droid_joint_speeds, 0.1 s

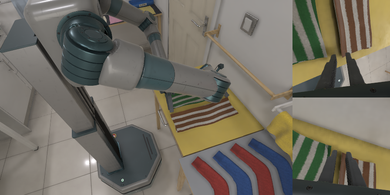R joints 59 7 -106 60 26 -61 80, 744 -68 805, 58 -18 -79, 3 -97 25, 22. L joints 52 23 -109 105 41 -44 94, 376 -51 803, -1 -46 -89, -6 -89 46, 23. Torso joints 907. Base. Camera 132 -585 1641, 12 63 -77, 95 -30 -9

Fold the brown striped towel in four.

[0.14, 0.26, -0.05, 0.43, 0.16, 0.07, -0.36, 0.82, 0.25, -0.01, -0.13, 0.03, 0.27, 0.05, -0.36, 0.82, 0.000, 0.000, 0.000, 0.00]
